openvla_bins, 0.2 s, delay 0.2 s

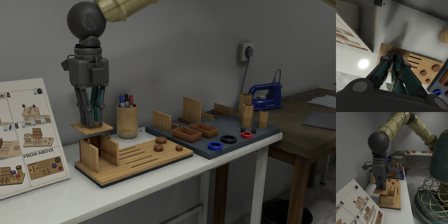R -190 15 824, -2 96 29, 75 -17 63, 9. Camera 377, 2 -96 -28

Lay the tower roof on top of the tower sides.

134 135 123 128 128 128 0
